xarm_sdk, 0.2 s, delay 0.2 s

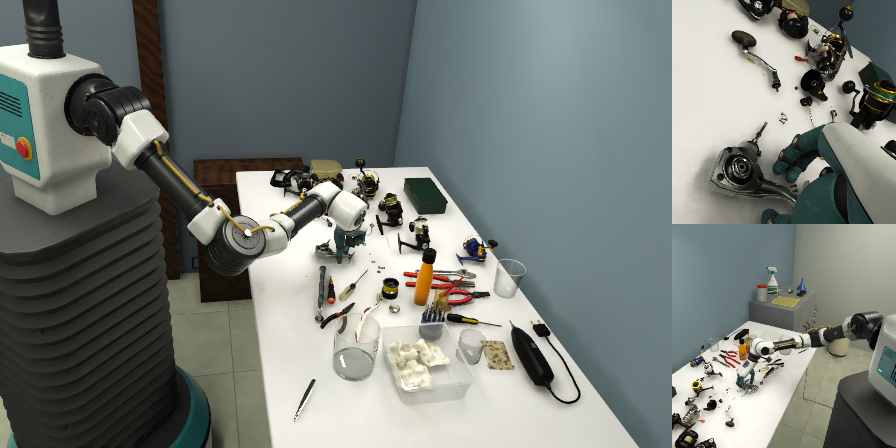R 449 -463 14, -2 3 -100, 93 36 -1, 33, tips 15 23 124, 24 71 125, 6 71 125, -10 40 66, -21 39 60. Camera -636 -1075 877, 73 43 -53, 54 -84 8
arm.set_servo_cartesian([449.3, -462.9, 14.4, -179.6, -1.9, 111.3])
arm.set_gripper_position(295)
arm.move_thumb(15.0, 22.7, 124.3)
arm.move_index(23.8, 71.0, 125.4)
arm.move_middle(6.0, 71.1, 124.7)
arm.move_ring(-9.7, 40.3, 66.3)
arm.move_little(-21.4, 39.1, 60.0)

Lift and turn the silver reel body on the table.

arm.set_servo_cartesian([448.0, -462.7, 11.0, -179.5, -2.0, 111.3])
arm.set_gripper_position(213)
arm.move_thumb(15.1, 26.8, 124.1)
arm.move_index(23.8, 65.8, 125.4)
arm.move_middle(6.1, 66.9, 125.7)
arm.move_ring(-9.8, 40.6, 66.2)
arm.move_little(-21.2, 39.1, 60.1)
